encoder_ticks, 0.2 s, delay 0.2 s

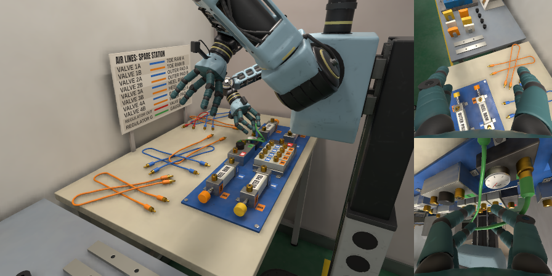R joints 81 54 -104 95 -52 91 -29, 324 -191 111, -69 33 -64, -43 -90 0, 25, tips 18 -21 131, 19 21 131, -19 22 131, -19 -21 131. L joints 142 29 -117 131 -70 102 64, 346 201 314, 22 60 -77, 94 -35 0, 112, tips 19 66 131, 19 -66 131, -19 -66 131, -19 66 131. Torso joints 773. Base. Camera -11 738 495, 47 -79 -40, -86 -50 -2
2968,2657,861,3133,1460,3085,1720,25,18,-21,131,19,21,131,-19,22,131,-19,-21,131,3665,2384,715,3543,1248,3209,2780,112,19,66,131,19,-66,131,-19,-66,131,-19,66,131,773,0,0,2048

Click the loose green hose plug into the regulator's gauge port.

2952,2663,855,3158,1448,3056,1726,26,18,-21,131,19,22,131,-19,21,131,-19,-21,131,3665,2384,715,3544,1249,3209,2780,112,19,66,131,19,-66,131,-19,-66,131,-19,66,131,773,0,0,2048
